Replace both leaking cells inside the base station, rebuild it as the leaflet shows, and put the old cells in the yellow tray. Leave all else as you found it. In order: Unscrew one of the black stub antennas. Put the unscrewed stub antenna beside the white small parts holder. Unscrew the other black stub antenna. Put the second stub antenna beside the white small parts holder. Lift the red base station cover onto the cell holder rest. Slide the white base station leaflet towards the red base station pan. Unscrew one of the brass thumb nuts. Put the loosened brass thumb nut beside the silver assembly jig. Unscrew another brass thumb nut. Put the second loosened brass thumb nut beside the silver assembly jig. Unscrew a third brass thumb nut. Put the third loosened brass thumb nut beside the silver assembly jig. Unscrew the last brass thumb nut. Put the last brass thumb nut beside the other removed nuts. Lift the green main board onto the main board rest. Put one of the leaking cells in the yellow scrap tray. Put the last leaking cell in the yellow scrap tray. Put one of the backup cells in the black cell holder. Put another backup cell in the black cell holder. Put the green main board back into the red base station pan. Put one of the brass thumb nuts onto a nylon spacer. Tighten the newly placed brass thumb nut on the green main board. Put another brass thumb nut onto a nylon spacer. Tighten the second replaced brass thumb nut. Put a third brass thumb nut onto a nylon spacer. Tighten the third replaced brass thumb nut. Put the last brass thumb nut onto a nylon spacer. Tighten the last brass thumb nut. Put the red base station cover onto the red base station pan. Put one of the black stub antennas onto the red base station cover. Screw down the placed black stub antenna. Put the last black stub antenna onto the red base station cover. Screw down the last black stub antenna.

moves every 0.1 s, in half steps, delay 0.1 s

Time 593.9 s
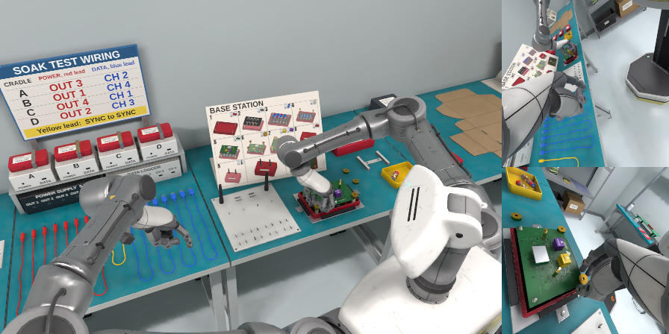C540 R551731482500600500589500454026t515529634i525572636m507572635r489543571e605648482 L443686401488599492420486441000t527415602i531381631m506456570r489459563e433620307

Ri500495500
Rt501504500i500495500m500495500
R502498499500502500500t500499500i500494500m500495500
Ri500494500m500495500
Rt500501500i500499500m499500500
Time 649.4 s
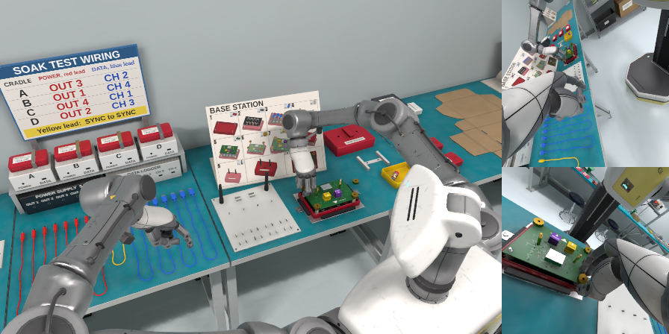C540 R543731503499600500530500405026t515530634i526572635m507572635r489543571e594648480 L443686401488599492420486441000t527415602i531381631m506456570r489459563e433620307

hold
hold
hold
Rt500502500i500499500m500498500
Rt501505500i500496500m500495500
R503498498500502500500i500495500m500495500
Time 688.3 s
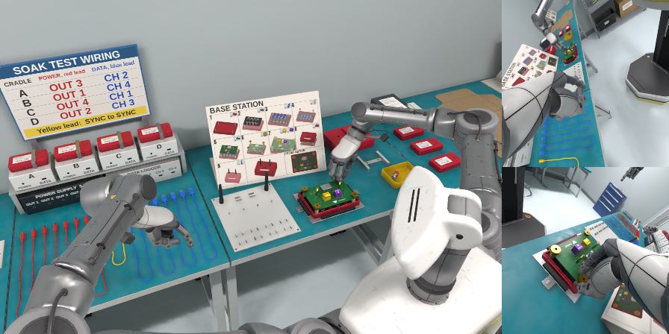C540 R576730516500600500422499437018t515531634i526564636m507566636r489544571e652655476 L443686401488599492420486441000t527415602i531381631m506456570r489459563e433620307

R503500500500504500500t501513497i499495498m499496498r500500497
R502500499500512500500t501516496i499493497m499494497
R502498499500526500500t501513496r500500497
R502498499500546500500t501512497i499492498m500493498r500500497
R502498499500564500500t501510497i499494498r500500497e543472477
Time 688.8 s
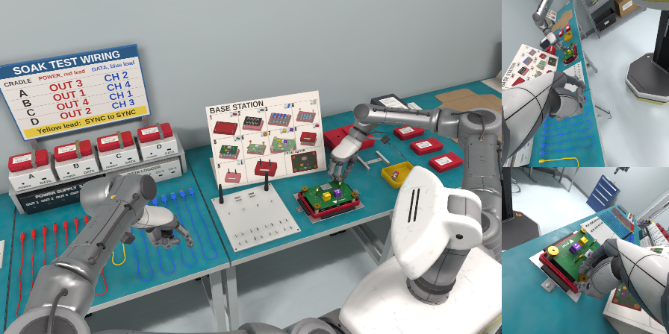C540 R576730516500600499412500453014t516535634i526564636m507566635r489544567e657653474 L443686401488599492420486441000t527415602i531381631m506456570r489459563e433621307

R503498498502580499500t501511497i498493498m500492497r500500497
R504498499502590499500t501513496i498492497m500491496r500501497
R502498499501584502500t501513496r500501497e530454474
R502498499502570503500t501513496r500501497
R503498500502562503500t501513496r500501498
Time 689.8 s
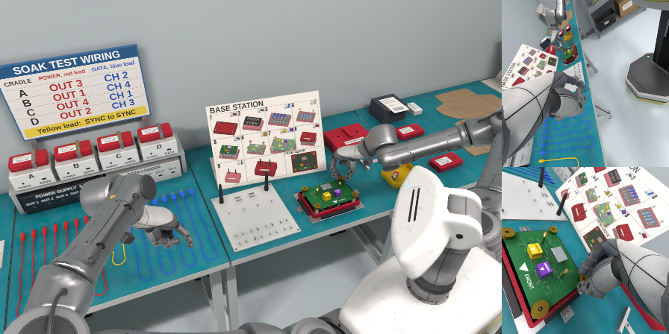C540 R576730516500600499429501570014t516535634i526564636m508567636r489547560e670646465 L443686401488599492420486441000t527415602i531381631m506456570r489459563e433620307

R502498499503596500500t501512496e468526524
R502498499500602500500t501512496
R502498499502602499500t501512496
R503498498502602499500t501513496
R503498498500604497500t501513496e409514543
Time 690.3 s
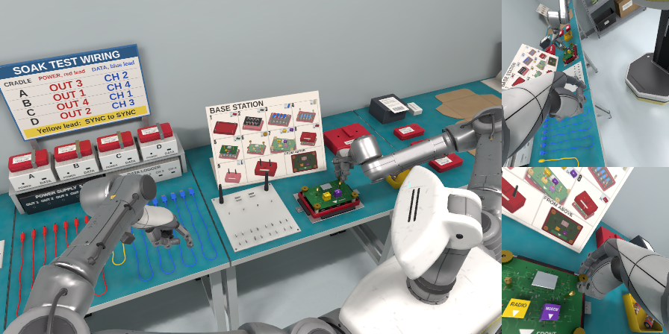C540 R576730516498600500510500600014t516535634i526564636m508566636r489547560e659652473 L443686401488599492420486441000t527415602i531381631m506456570r489459563e433620307

R503498498500604497500t501513496
R503498498499602496500t501513496
R503498498499602496500t501513496e408514528
R503498498499596496500t501514496i498493498
R502496496500578497500t501514496m499492497e433502514
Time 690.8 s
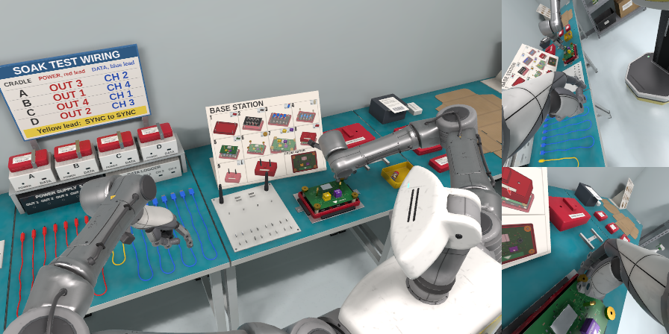C540 R576731516499600500585500553014t516534634i526563635m508565635r489547560e637655481 L443686401488599492420486441000t527415602i531381631m506456570r489459563e433620307

R502498496499554498500t501514496e451488508
R502496496499528498500t501514496
Rt501514496
Rt501514496
Rt501514496
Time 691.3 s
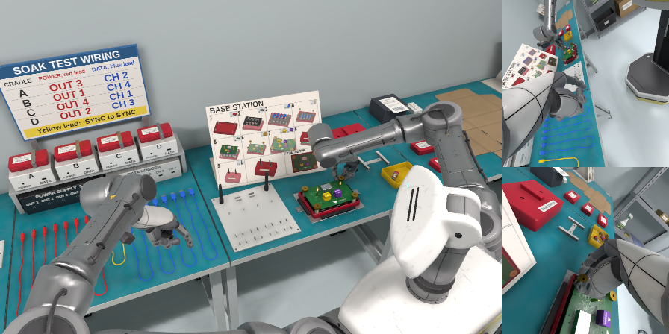C540 R576730516500600500596500529014t516534634i526563636m507566635r489547560e631653482 L443686401488599492420486441000t527415602i531381631m506456570r489459563e433620307

R502498499500500500500t501514496
Rt501514496
Rt501514496
Rt501514496
R502498499500500500500t501514496
Rt501514496
Rt501514496
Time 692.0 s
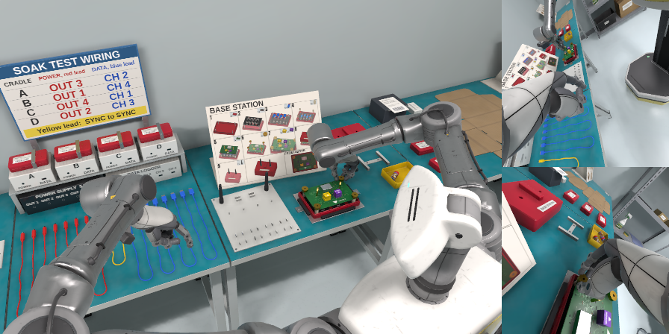C540 R576730516501600500596499528014t516534634i526563636m507565635r489547560e631653482 L443686401488599492420486441000t527415602i531381631m506456570r489459563e433620307

Rt501514496
Rt501512497i499495498m499494497
R502498496501496502500t500504499i500498499m500498499
R502498496501492502500t500499500i500501500m501500500
R502498496500488500500m500501500
R502498496500478500500i499501500
R502498499500446500500t500499500m500501500
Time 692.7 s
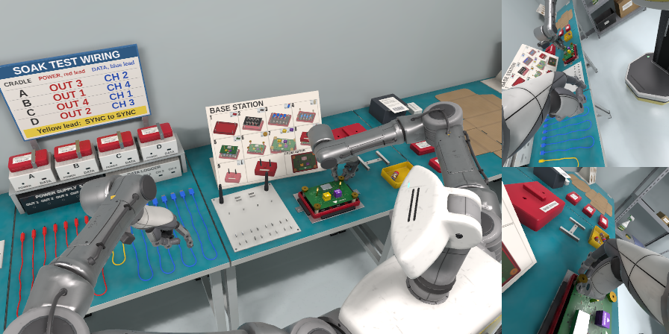C540 R576730516501600500593499536018t515532634i526566636m507567636r489547560e632653481 L443686401488599492420486441000t527415602i531381631m506456570r489459563e433620307

R502498499500410503500t500498500i500502500m500503500
R502498499500388503500t499495500i500505500m500505500r500499503e580486479
R503498498501382502500t500497500i500507499r500499505
R502498499501382502500t500499500i500504500r500499506
R502498499500382503500t500502500i500501500r500499506e597486458
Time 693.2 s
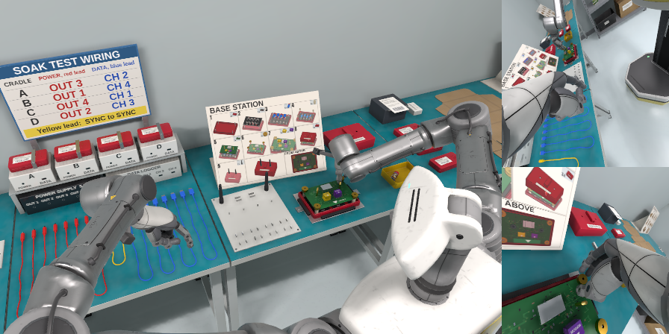C540 R576730516501600500528500596028t515528634i525572635m507572636r489546565e652650475 L443686401488599492420486441000t527415602i531381631m506456570r489459563e433620307

R502498499500384503500r500498505
R502496496500384503500r500498504
R502498496500384503500e557480463
R503498498501388504500
R502496499501406504500e506460488
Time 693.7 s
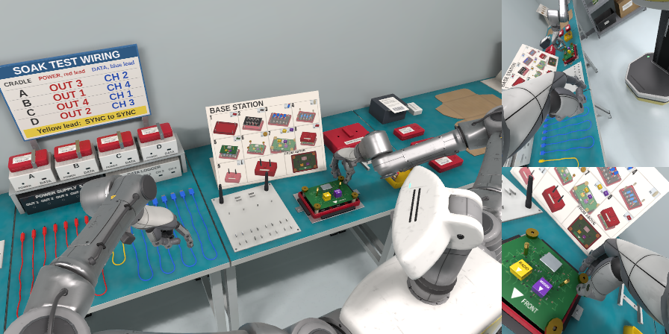C540 R576731515502600499433502574026t515530634i525572636m507572636r489543571e669645466 L443686401488599492420486441000t527415602i531381631m506456570r489459563e433620307

R503494500501430504500
R501492502500444503500
R501496502501450502500
R500496500501448502500e473492514
R499498498500442500500e487528515
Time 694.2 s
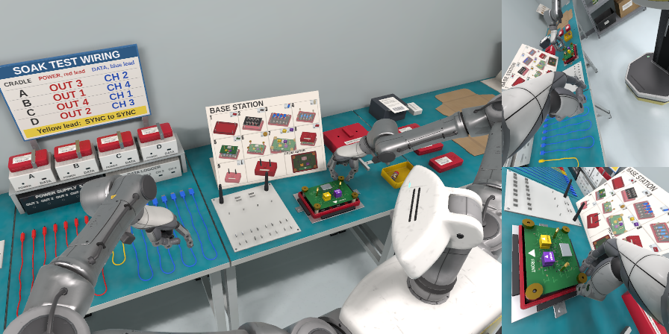C540 R577731516500600501404500529026t515530634i525572636m507572636r489543571e664636467 L443686401488599492420486441000t527415602i531381631m506456570r489459563e433620307

R498496494497438500500e492554519
R499496496497436500500
R500498497499420498500
R500498497499402498500
R500498497497410500500
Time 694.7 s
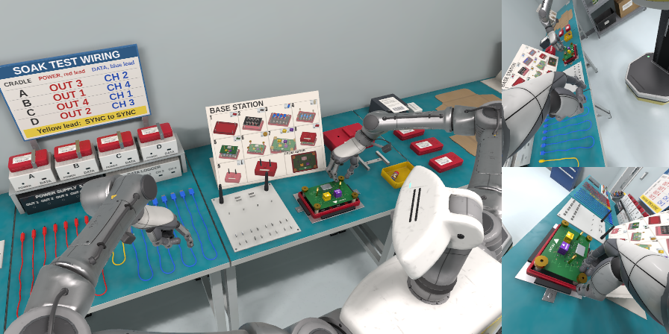C540 R576730516500600501404500472026t515530634i525572636m507572636r489543571e661646471 L443686401488599492420486441000t527415602i531381631m506456570r489459563e433620307

R499498498497436500500e441526528
R502500499499466498500
R503498498499486498500
hold
hold
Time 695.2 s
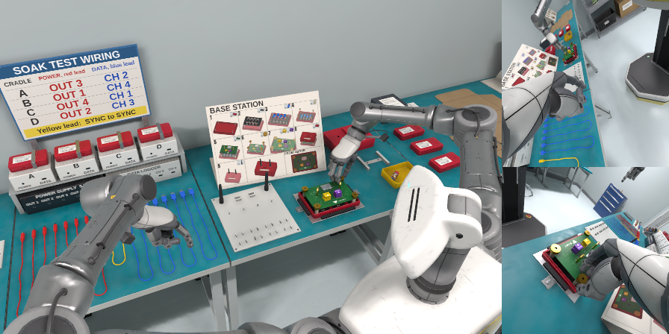C540 R576730516499600499423499436026t515530634i525572636m507572636r489543571e651652476 L443686401488599492420486441000t527415602i531381631m506456570r489459563e433620307

R500500500t500501500i500499500m500499500
Rt501504500i500495500m500495500
R500500500502502499500t501505500i500494500m500494500
Rt501505500i500494500m500494500
Rt500499500i500499500m500494500
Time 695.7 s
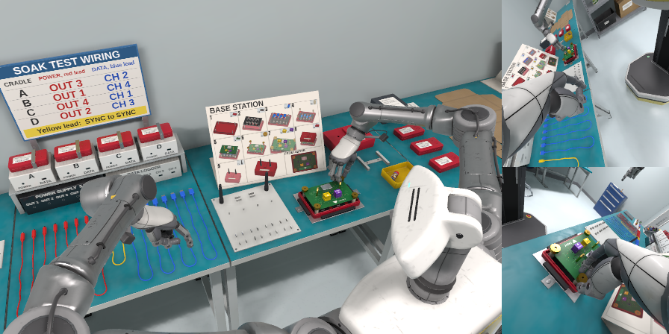C540 R576731516500600500422500437017t516533634i526567636m507566636r489543571e651652476 L443686401488599492420486441000t527415602i531381631m506456570r489459563e433620307

Rt500499500m500494500
R502498499500502500500t500504499i500496499m500498499
R502498499500504500500t501510497i499493498m499496497r500500498
R502498499500512500500t501515496i499491497m499494496r500500497
R502498499500524500500t501511497i499493498m500495497r500500497
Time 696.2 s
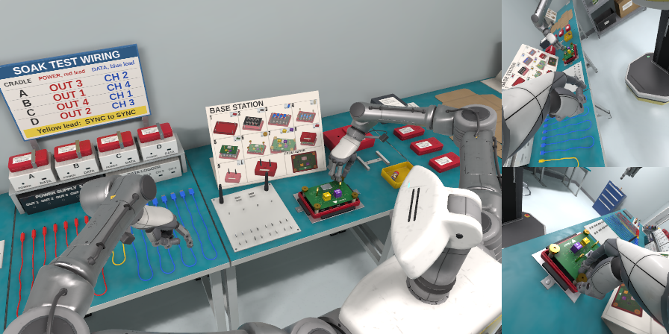C540 R576731516500600500420500440014t516534634i526566636m507563635r489543569e652652476 L443686401488599492420486441000t527415602i531381631m506456570r489459563e433620307

R503498498500546500500t501510497m500496498r500500497
R503498498501564502500t501511497i498493498r500500497
R503498498501580502500t501513496i498492497r500500497e549466472
R503498498503590500500t501514496i498491497m500495498r500501497
R502498499501582502500t501514496r500501497
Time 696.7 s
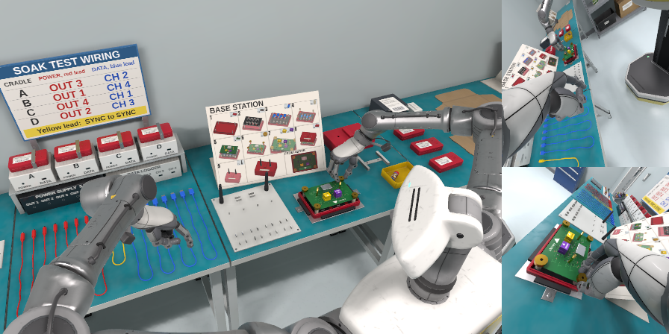C540 R576731516501600500400501495013t516535634i526566636m507563635r489544564e662645470 L443686401488599492420486441000t527415602i531381631m506456570r489459563e433620307

R500498497501564502500t501513496i498490497r500501497e512458483
R500498497501554502500t501513496
R500498497501552502500t501514496r500501498e503474490
R499498496501554502500t501514496
R499498496501556502500t501514496r500502499
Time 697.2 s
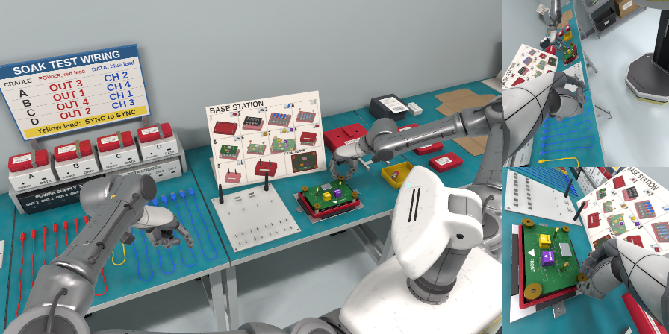C540 R577731516501600499411501546014t516535634i526566636m507563635r489545561e666638466 L443686401488599492420486441000t527415602i531381631m506456570r489459563e433620307

R499498496501558502500t501514496
R500498497501568502500t501514496
R499498498501584502500t500514496e488528514
R499498498503598500500t500514496
R499498498503602500500t500515496m499496499
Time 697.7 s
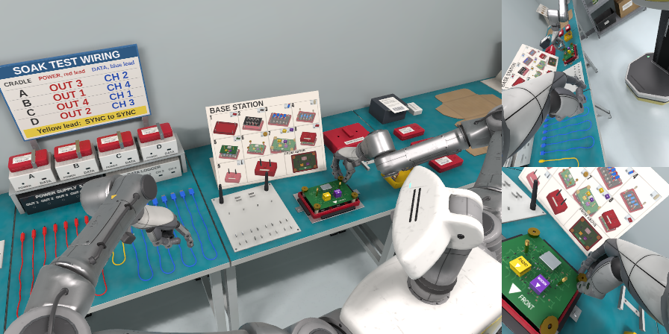C540 R577731516499600499460500592014t516534634i526565636m507563635r489547560e666645468 L443686401488599492420486441000t527415602i531381631m506456570r489459563e433620307

R499498498502602499500t500515496e428514541
R499498498499602498500t500515496
R499498498500604497500t500515495
R499498498500604497500t500516495m500497499e405512538
R500498500499602496500t500516495
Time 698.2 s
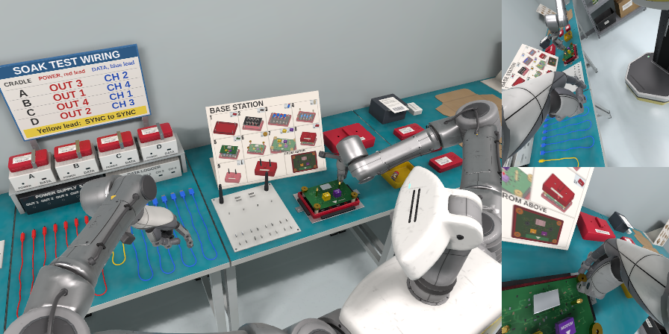C540 R576731516498600501549501587014t516534634i526565635m506562635r489547560e647649477 L443686401488599492420486441000t527415602i531381631m506456570r489459563e433620307

R500498500499602496500t500516495
R500498500499594496500t500516495i499493498e419512520
R500498500499576498500t500516495m500498499
R500496500499550498500t500516495
R500498500499524498500t500516495
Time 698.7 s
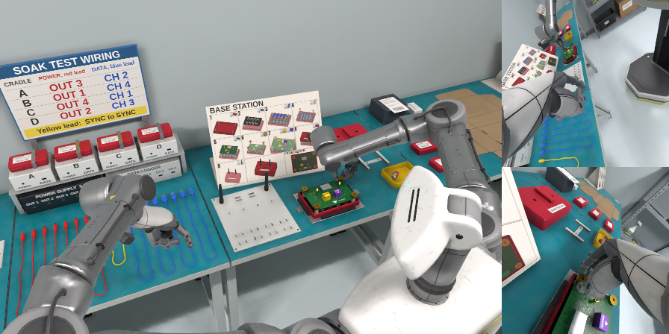C540 R576731516499600501594500533014t516534634i526565636m506563635r489547560e632651481 L443686401488599492420486441000t527415602i531381631m506456570r489459563e433620307

R501498502t500516495i498492497
Rt500516495
Rt500516495
R502500499500500500500t500516495
Rt499516495
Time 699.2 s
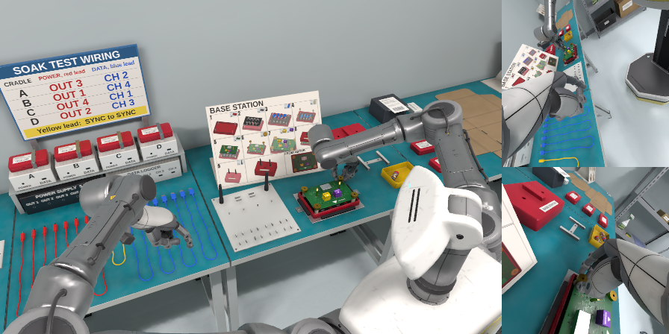C540 R576731516500600501595500530014t516534634i525565635m506563635r489547560e631652482 L443686401488599492420486441000t527415602i531381631m506456570r489459563e433620307

Rt499515495
Rt499515495i499491497
R503498500t499509497i499495498m500498499
R501498502t500502500i500499500m500499500
R501498502497496500500t500499500i500501500m500501500
R501498502497490500500i500501500
R502498499499470498500i500501500m500501500
R503498498499430498500t500500499i500502500m500501500
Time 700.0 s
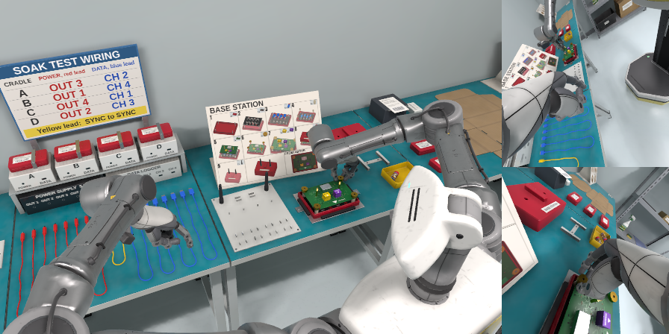C540 R576731516500600501594500535018t515532634i526566635m506565635r489547560e632651481 L443686401488599492420486441000t527415602i531381631m506456570r489459563e433620307

R503498498498400501500t500497500i500505500m500504500e569490485
R503498498498388501500t499496500i500505500m500508499r500498504
R503500498501384502500m500506500r500499505e595486469
R503500498501384502500t500499500r500499506
R502498496500384503500t500501500m501500500r500499506
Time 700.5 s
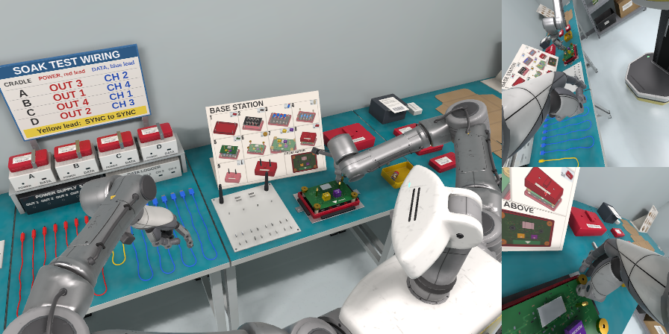C540 R576731516501600500540500592027t515528634i526571636m506572635r489545564e648649477 L443686401488599492420486441000t527415602i531381631m506456570r489459563e433620307

R503498498498384501500t500502500e585488457
R503498498500384503500r500498504
R503498498498384504500r500499502
R504498499498394504500e514460482
R501496502501420504500
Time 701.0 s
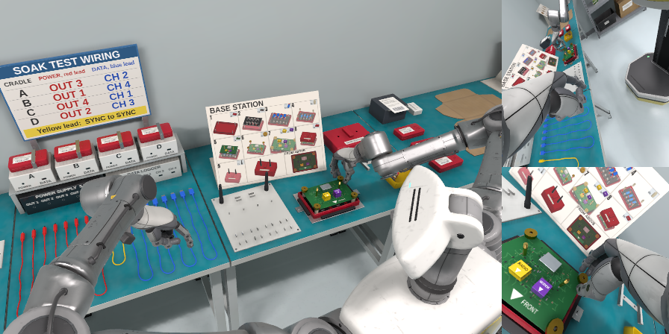C540 R576731516501600499433501574026t515530634i526572636m507572635r489543571e668642466 L443686401488599492420486441000t527415602i531381631m506456570r489459563e433620307

R501494502501442504500
R503496500498452501500
R502496503500454500500e466472511
R500496503500452500500e483510513
R499498498499444498500e495546516
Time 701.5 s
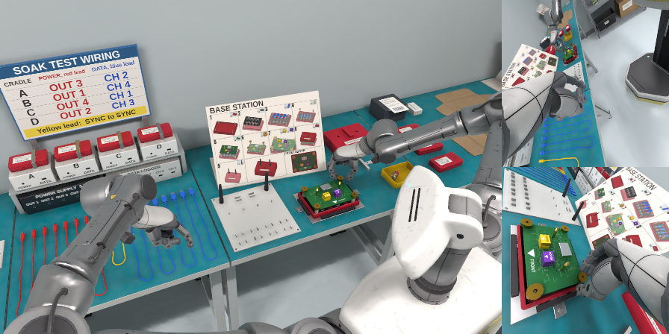C540 R577731517500600500405500531026t515530634i526572636m507572635r489543571e663636467 L443686401488599492420486441000t527415602i531381631m506456570r489459563e433620307

R499496496499436498500e498560517
R501498494497432500500
R500498497497418500500
R498498497497402500500
R498498497498414501500
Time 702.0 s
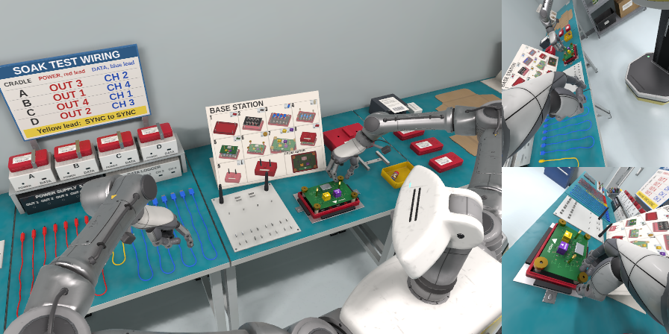C540 R577731516500600500403500478026t515530634i526572636m507572635r489543571e660647471 L443686401488599492420486441000t527415602i531381631m506456570r489459563e433620307

R500498497497442500500
R503498498499470498500
hold
hold
hold
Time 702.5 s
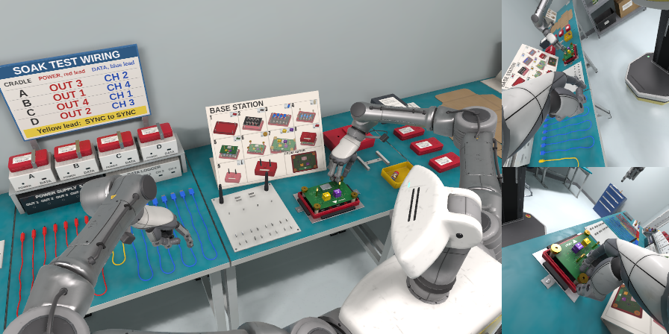C540 R576731516499600500423499436026t515530634i526572636m507572635r489543571e651654476 L443686401488599492420486441000t527415602i531381631m506456570r489459563e433620307

Rt500501500i500498500m500499500
Rt501504500i500495500m500495500
R500498497i500495500
Rt501504500i500494500m500495500
R500498497500502500500t501504500i500494500m499500500
Rt500499500i500494500m500501500
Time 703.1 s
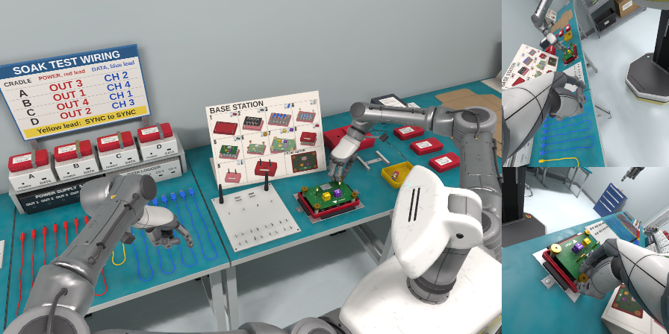C540 R576731516500600499423499437018t516533634i526567636m507568636r489543571e651654476 L443686401488599492420486441000t527415602i531381631m506456570r489459563e433620307

Rt500504499i499498499m500497499
R502498499502502499500t501509497i499496498m500494498r500500498
R502498499502512499500t501509497i499497498m500495498r500500497
R502498499500526500500t501509497i499496498r500500497
R502498499500546500500t501509497i499495498m500495498r500500497e529480485
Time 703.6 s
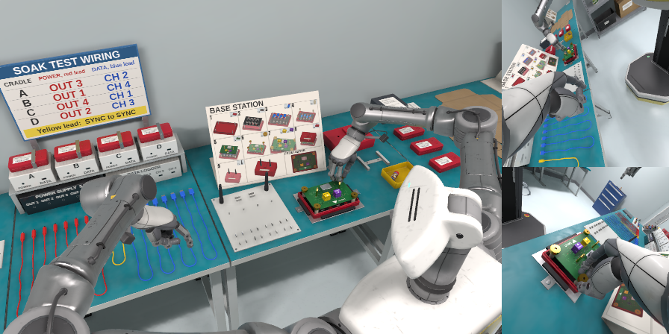C540 R576731516500600500419500442015t516535634i526565635m507567635r489543569e653653475 L443686401488599492420486441000t527415602i531381631m506456570r489459563e433620307

R502498499500564500500t501510497r500500497
R503496500501580502500t501511497i499494498m499494498r500500497
R503498500503590500500t501513497i499493498m499493498r500501497e547458469
R503498500503582500500t501512497r500501497
R502496499502566503500t500511497r500501497e512456483
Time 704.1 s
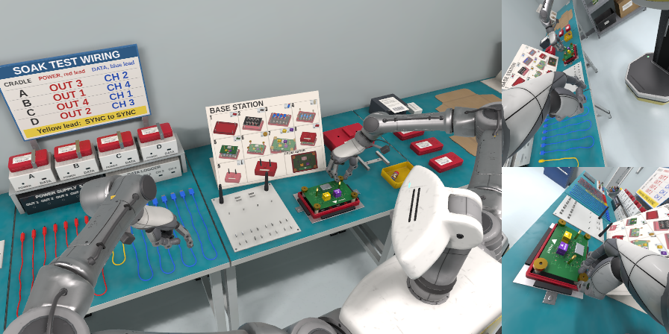C540 R576731516501600499400501503013t516536634i527565635m506566635r489544564e664643469 L443686401488599492420486441000t527415602i531381631m506456570r489459563e433620307

R502498499501556502500t500511496i497492497
R502498499501554502500t500511496r500501498e505480491
R500498497501554502500t500511497
R500498497501558502500t500512497m500495498r500502499
R502498499501560502500t500512497
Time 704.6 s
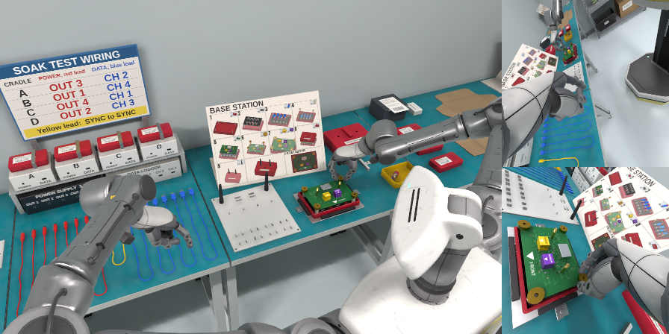C540 R576731516501600499414501551013t516535634i526565635m506565635r489546561e668641466 L443686401488599492420486441000t527415602i531381631m506456570r489459563e433620307

R502498499501572502500t500512496
R500498500501588502500t500512496e487528515
R500498500503600500500t500512496
R500496500502602499500t500512496
R500496500502602499500t500512496e423514542
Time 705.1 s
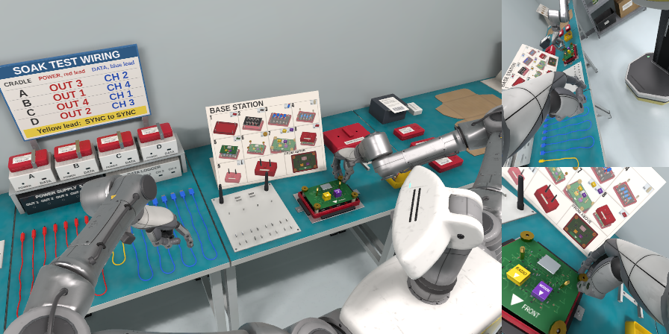C540 R576731516499600500472500596013t516535634i526565635m506565635r489547560e663648470 L443686401488599492420486441000t527415602i531381631m506456570r489459563e433620307

R500498500502602499500t500513496i499493498m500496498
R500496500500602497500t500513496
R502496499499602498500t500514496e401510536
R502496499498602497500t500514496
R502496499499602496500t500514496
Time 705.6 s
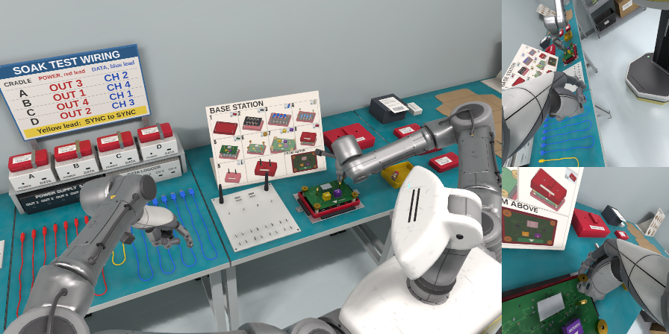C540 R576731516498600501551500586013t516535634i526564635m506565635r489547560e647650477 L443686401488599492420486441000t527415602i531381631m506456570r489459563e433620307

R500496497499590496500t500514496
R500496497499574498500t500514496e439506512
R502496499499546498500t500513496
R502496499499520498500t500513496
Rt500513496
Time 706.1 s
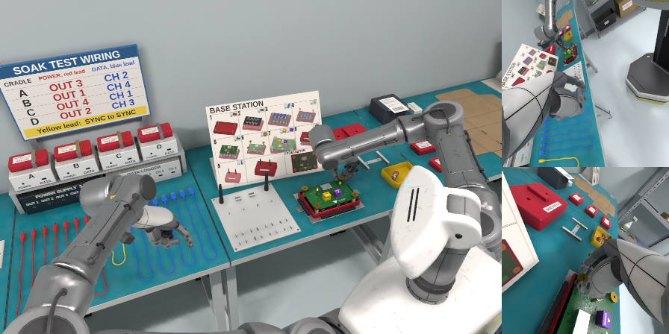C540 R576731516500600501595500531013t516535634i526564635m506565635r489547560e631652482 L443686401488599492420486441000t527415602i531381631m506456570r489459563e433620307

Rt500513496
Rt499512496
Rt500505498i499497499m500498499
R502498499497498500500t500499500i500501500m500501500
R500496497497492500500
R500496497500484500500i500501500m500501500
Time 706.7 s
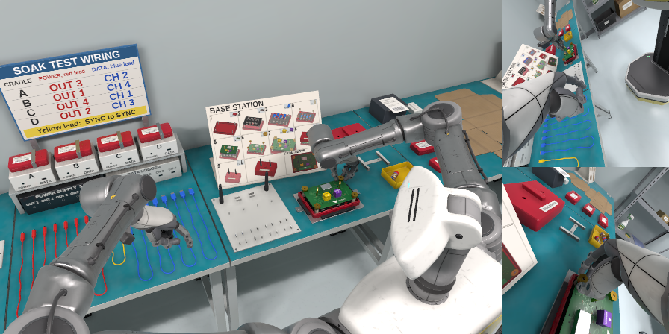C540 R576731516500600500595500532017t516533634i526565635m506566635r489547560e631652482 L443686401488599492420486441000t527415602i531381631m506456570r489459563e433620307

R503498498500454500500t500499500i500501500m500501500
R503500498500418500500t500498500i500502500m500502500
R503500498500394500500t499496500i500503500m500504500
R503498498500386503500i500503500m500503500e586486474
R503498498500384503500t500499500i500503500r500499503
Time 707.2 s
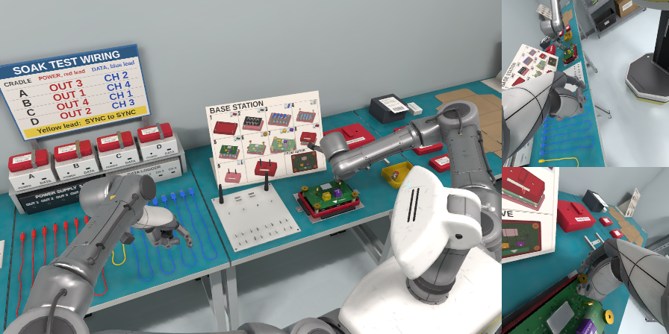C540 R576731516501600500551500586024t515529634i526569635m506570635r489547560e646650478 L443686401488599492420486441000t527415602i531381631m506456570r489459563e433620307

R503498498500384503500m500501500r500499505
R503500498500384503500i500502500r500499506e593488456
R503500498500384503500m501501500r500499506
R503498498500384503500r500498505
R503500498500384503500r500498504e535468473
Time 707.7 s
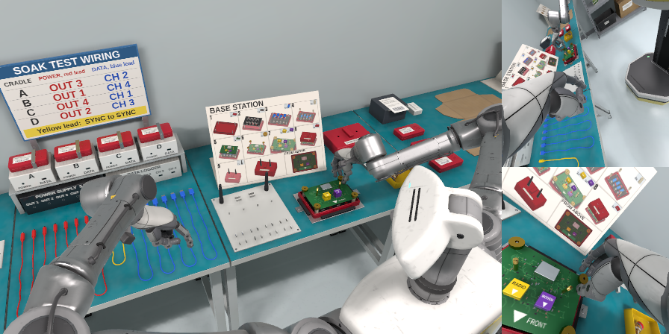C540 R576731516502600499451501587026t515530634i526571635m507571635r489545569e667646468 L443686401488599492420486441000t527415602i531381631m506456570r489459563e433620307

R503498500500402503500
R501494502499430506500
R501496502498448504500
R504496502500452503500
R501496502500452500500e471484512
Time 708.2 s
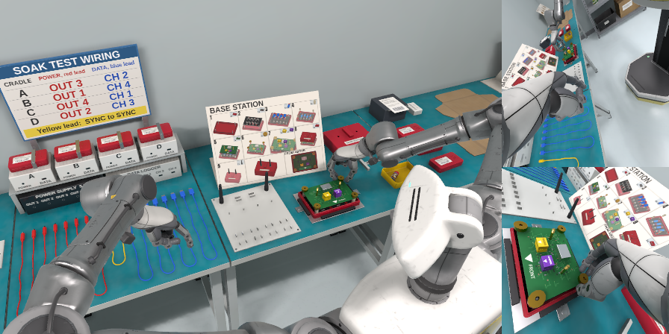C540 R576731516500600499410500543026t515530634i526572635m507572635r489543571e666638466 L443686401488599492420486441000t527415602i531381631m506456570r489459563e433620307

R500496500502446499500e485520514
R499498496499440498500e493552518
R499498496497436500500e490562520
R500498497497426500500
R500498497499406498500
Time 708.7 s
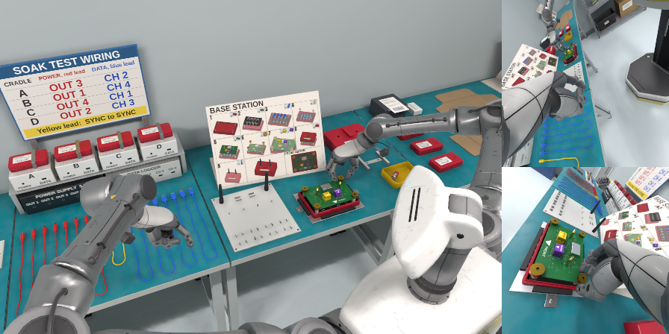C540 R576731516500600500401500486026t515530634i526572635m507572635r489543571e662646470 L443686401488599492420486441000t527415602i531381631m506456570r489459563e433620307

R499498496497406500500
R499498496497428500500
R500498497499456498500
R503500498499480498500
hold
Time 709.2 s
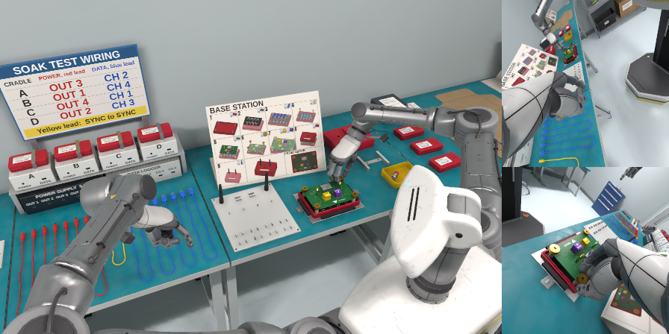C540 R576731516499600500423499436026t515530634i526572635m507572635r489543571e652654476 L443686401488599492420486441000t527415602i531381631m506456570r489459563e433620307

hold
R500498497
Rt500503500i499497500m500497500
Rt501504500i499495500m500495500
Rt501504500i500495500
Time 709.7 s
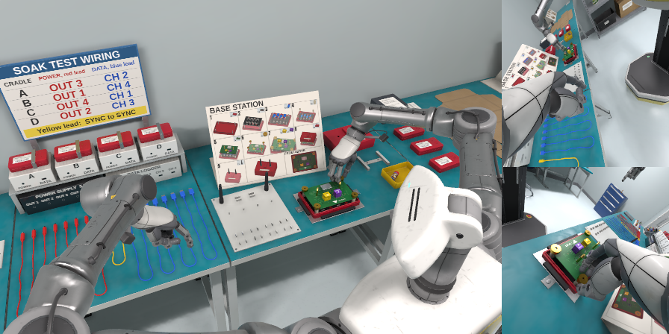C540 R576731516500600499423499436021t515531634i525569635m507569635r489543571e651654476 L443686401488599492420486441000t527415602i531381631m506456570r489459563e433620307

R502498499500502500500t500499500i500495500m500495500
Ri500495500m500495500
R500498497i500497500m500495500
Rt500506499i500498499m500499499
R502498499502502499500t501512497i499496498m499497497r500500497
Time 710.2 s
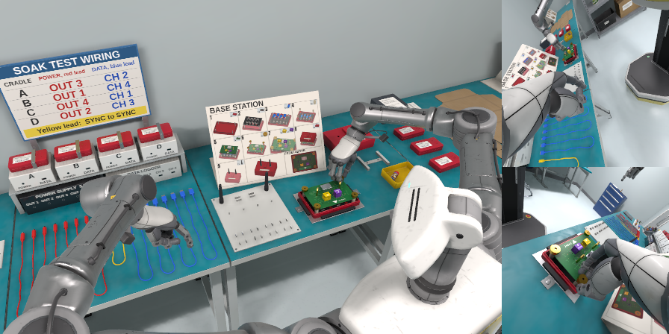C540 R576731516500600499423499437017t515531634i526564636m507564636r489543571e651654476 L443686401488599492420486441000t527415602i531381631m506456570r489459563e433620307

R502498499500508500500t501512497
R502498499500516500500t501509497r500500497e508490494
R502496499500532500500t500509498i499495499m500496499r500500497
R500496497500552500500t500509498i499494498m500495499r500500497
R502498496500572500500t500510498r500500497
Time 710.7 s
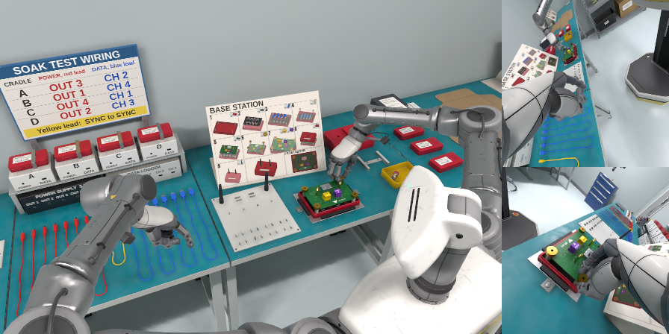C540 R576731516501600499410500456015t516533634i526564635m507565635r489543566e656651474 L443686401488599492420486441000t527415602i531381631m506456570r489459563e433620307

R503498498503586500500t500512497i499493498m500494498r500501497e550458469
R504498499503588500500t500513497r500501497
R503498498501576502500t500513496r500501497e523454477
R502498499501564502500t500512496i498492497m500493497r500501498
R502498499501556502500t500512496
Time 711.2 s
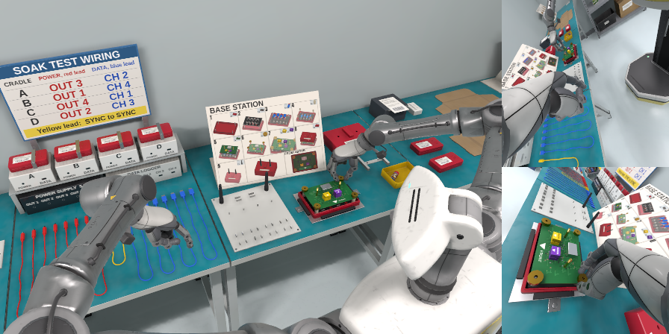C540 R576731516501600499403501524015t516534634i526565636m507565635r489545561e665640467 L443686401488599492420486441000t527415602i531381631m506456570r489459563e433620307

R502498496501556502500t500512497r500502499e511492491
R501498494501558502500t500512496
R501498494501558502500t500512496
R500498497503564500500t500513496
R502498499503580500500t500513497
